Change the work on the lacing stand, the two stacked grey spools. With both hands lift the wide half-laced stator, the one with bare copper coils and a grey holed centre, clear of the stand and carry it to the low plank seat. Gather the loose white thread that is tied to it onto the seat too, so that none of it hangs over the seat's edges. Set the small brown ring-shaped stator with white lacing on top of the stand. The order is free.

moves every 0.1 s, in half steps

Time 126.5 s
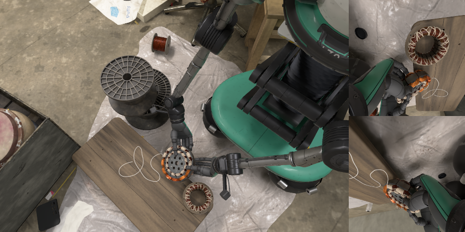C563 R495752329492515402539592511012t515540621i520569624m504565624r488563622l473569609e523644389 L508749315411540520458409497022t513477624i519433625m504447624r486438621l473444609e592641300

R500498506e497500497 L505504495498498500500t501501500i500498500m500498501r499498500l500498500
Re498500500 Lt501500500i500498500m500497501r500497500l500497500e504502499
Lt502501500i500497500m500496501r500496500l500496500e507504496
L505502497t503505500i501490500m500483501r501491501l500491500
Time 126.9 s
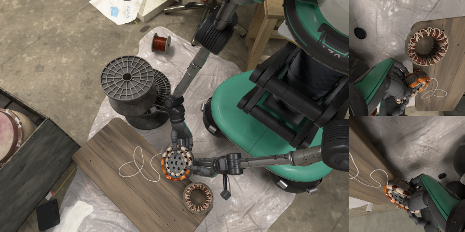C563 R494752329491515402539592511012t515540621i520568624m504565624r488563622l473569609e523644389 L508750315410540519459409498028t512480624i519429625m504444625r486434621l473440609e592641300

Lt504510500i501484500m500475501r501488501l500480500
Lt505515499i501482500m501470499r502486501l499478501
Lt504520499i501482500m500477499r501485501l499477499
Lt501512500i501489500m500486500r501485500l500485498
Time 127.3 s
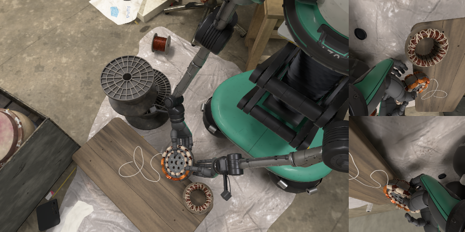C563 R494752330491515402538592511012t515540621i520568624m504565624r488563622l473569609e523645389 L508750314411540519459409498073t517498624i521407625m504412624r487417622l471414610e593642300

Lt499503500i501496500m499495501r500490500l501492498
Li500502500l501496499
Lt499497500i500504500l501499500
L508496500i500504500l500499500
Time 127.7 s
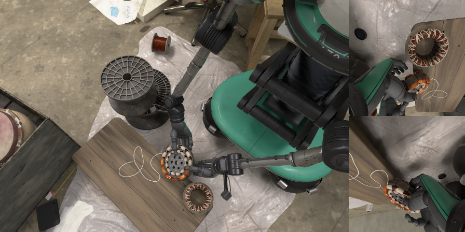C563 R494752330491515402538592511012t515540621i520568624m504565624r488563622l473569609e523645389 L508750314411540519458409498074t515497624i521408625m504410625r487409622l473408608e593642300

L518490497
L533482493i500501500
L544472487e593520484
R500496500500502500500 L558466477500500500500e608516495
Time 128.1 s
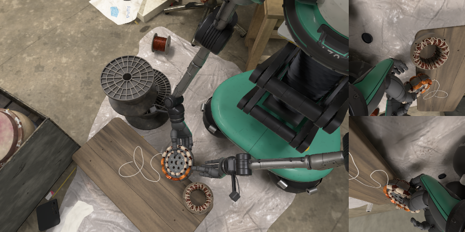C563 R494752330491515402538592511012t515540621i520568624m504565624r488563622l473569609e523645389 L516746312411541519458409497073t515497624i521410625m504410625r487409622l472408608e606645297

R500496498503506505500r500495498l499498500 L567462464497500497500e611508505
R499498496509512510500 L570460451495500495500e602500511
R498498492510516516500 L568462443492502494500e589496518
R497498488511518520500 L565464440492502494500e577492526
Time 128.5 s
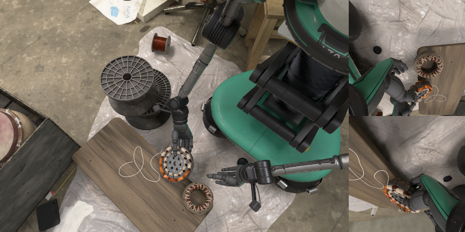C563 R493753329482520404529595514012t515540621i520568624m504565624r488563622l473570609e529645394 L531738302413546518453412501073t515497624i521410625m504410625r487409622l472408608e628646298

R497498488513518519500e529500517 L565466440492500492500e568490530
R499496488513518519500e523498511 L565466438492500492500e561488520
R497498488513518519500e523502502 L565466440492500492500e559484497
R495498487512520522500t504522489r500497499l500497500e525504494 L560470445492500494500e555484482
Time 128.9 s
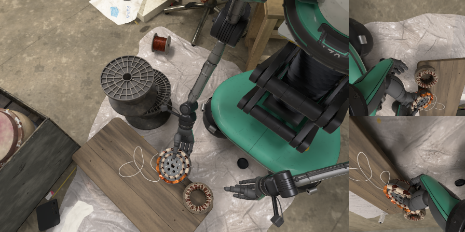C563 R492753326466526409516596521011t516540621i520568624m504565624r488563621l472569609e535644396 L545732289416553515448415506073t515497624i521410625m504410625r487409622l472408608e641643301

R495498487512520522500e526506487 L552474454494500493500
R497498488514518521500e528506478 L541480465497500495500
R497498488515518519500e529506470 L528484472497500497500
R496500491513516517500e519506470 L516490483498500499500
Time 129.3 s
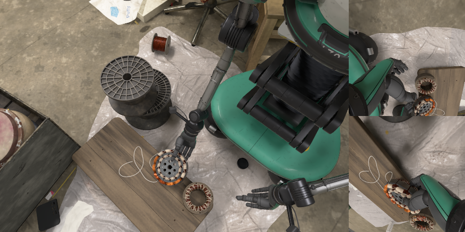C563 R491753324451528417505595530011t517541621i520569625m504565624r488562621l473568609e541645391 L552728281418556514445417509073t515497624i521410625m504410625r487409622l472408608e649640297

R498498492508514515500e507506478 L507494494
R499498494504508509500e499506488
R499498496503504503500i501483495l500498500e500504492
Re501504496
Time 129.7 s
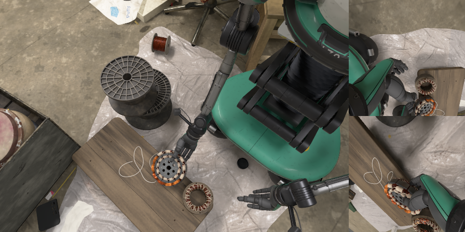C563 R490753323446528421501595532011t517541621i520569625m504565624r488562621l473566609e542646389 L553728281418556514445417509073t515497624i521410625m504410625r487409622l472408608e649639297

Re501502496
Re501502496
Rt501521489l500498500e501502496
Re501504498
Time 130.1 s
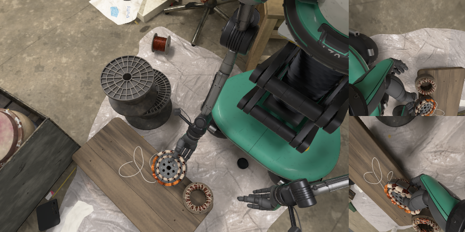C563 R490753323446528421501595532011t517541621i520569625m504565624r488562621l472566609e542646389 L553728281418556514445417509073t515497624i521410625m504410625r487409622l472408608e649639297

Re501504498
Re500504498
Re499502496
Re501502496
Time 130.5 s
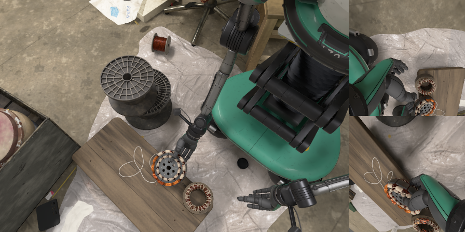C563 R490753323446528421501595532011t517541621i520569625m504565624r488562621l472565609e542646389 L553728281418556514445417509073t515497624i521410625m504410625r487409622l472408608e649639297

Rt500521490l501498500e501504498
Re501504498
Re500504498
Re499502496
